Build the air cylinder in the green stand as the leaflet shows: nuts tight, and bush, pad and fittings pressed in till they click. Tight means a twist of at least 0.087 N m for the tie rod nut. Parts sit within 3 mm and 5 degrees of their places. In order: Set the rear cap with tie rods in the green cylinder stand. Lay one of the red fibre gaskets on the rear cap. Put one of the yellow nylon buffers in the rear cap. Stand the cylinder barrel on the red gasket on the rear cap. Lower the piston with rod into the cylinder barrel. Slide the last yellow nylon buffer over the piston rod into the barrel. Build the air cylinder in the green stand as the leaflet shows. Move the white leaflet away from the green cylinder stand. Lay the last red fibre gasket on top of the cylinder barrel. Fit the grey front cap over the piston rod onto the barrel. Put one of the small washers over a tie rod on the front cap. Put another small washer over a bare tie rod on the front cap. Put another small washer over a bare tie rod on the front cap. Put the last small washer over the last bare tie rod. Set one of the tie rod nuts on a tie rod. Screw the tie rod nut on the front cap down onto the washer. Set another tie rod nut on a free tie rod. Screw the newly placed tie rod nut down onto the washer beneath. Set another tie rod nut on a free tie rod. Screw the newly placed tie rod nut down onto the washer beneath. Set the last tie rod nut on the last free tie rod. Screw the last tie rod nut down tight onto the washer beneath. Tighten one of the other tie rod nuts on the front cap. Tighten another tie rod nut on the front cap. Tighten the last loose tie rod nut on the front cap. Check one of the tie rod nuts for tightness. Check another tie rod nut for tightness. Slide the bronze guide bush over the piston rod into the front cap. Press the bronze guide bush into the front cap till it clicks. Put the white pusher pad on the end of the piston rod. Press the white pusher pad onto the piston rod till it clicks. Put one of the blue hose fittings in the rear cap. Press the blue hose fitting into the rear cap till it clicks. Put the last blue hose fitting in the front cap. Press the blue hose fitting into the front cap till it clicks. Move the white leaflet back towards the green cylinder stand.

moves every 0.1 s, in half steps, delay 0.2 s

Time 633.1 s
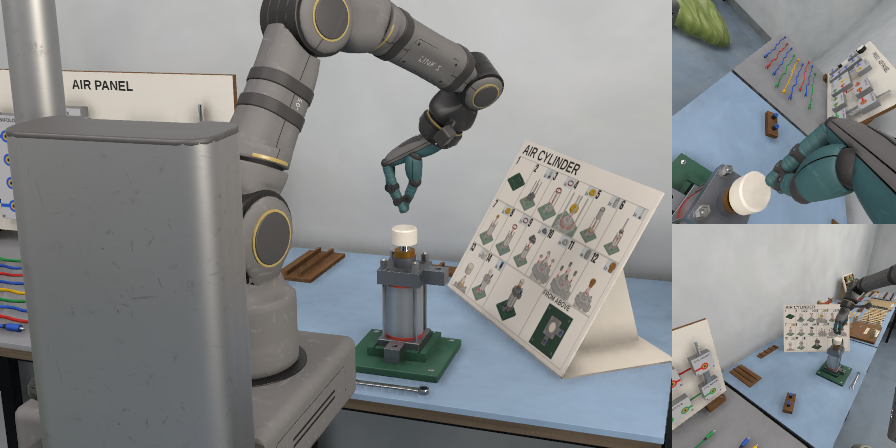C516 R520594602500600500414500552000t510541602i516538604m503541605e489520543

R500460500i503502501m500500501
R500474500t500496500i501503501
hold
Rt500498500i501502501
Rt500499500
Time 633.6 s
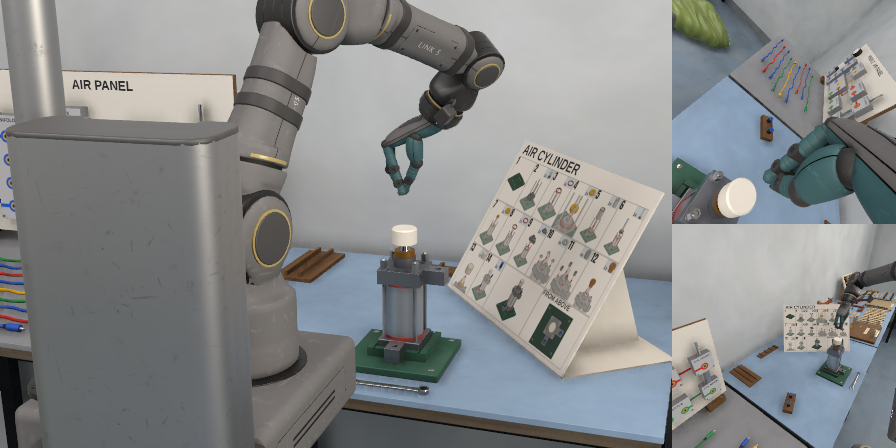C516 R521586602500600500414500552000t511539602i519539605m503542606e488519542

Rm500501500
hold
Rt499494501i501509502m500500499
Rt498481504i501524504m501493487
Rt499465504i499539502m501491471
Rt497461501i495541497m500497463
Rt500467497i494528495m500503471
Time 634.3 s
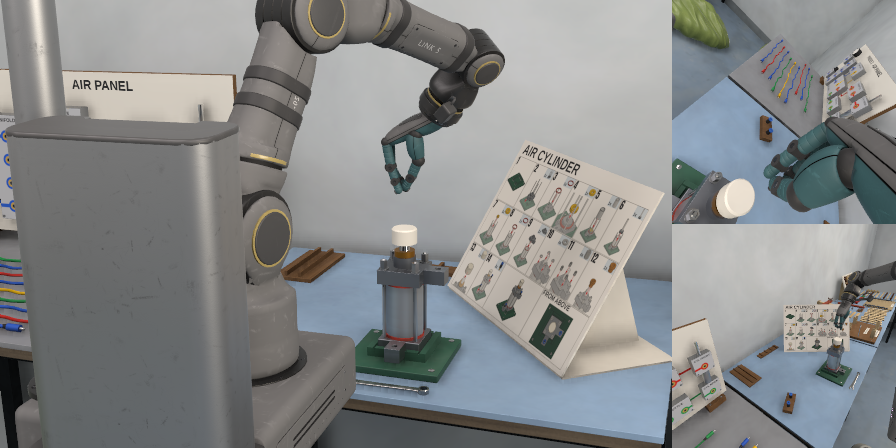C516 R520586602500600500414500551000t512534603i521548607m504540603e488519542

Rt501481497
Rt502488497i497505498
Rt502495499m501500498
Rt502499500i499500500
R491496505t501511501i499494501
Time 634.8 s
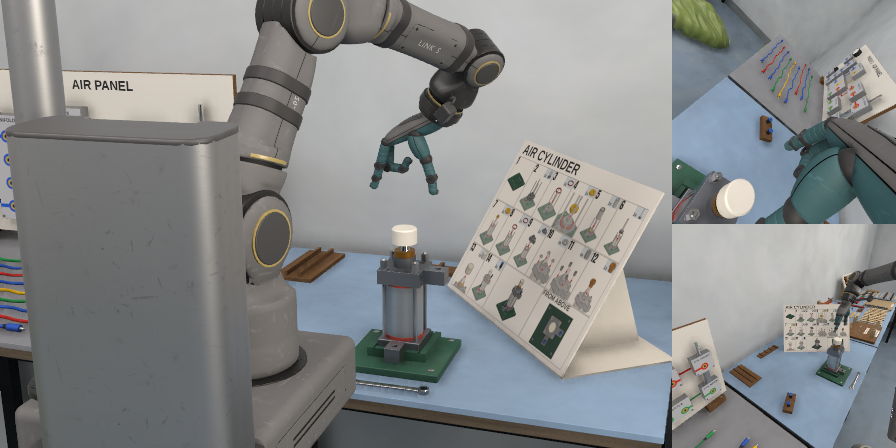C516 R520586602500600500414500551058t510492603i515588605m504537564e488519542

R478490515t500517501i499489501
R452494530503502499500t501516501i499488500
R426506545505502498500t500514501i499489500
R404522557506504496500t501512501i500489500
R393534561506504496500t500510500i500488500
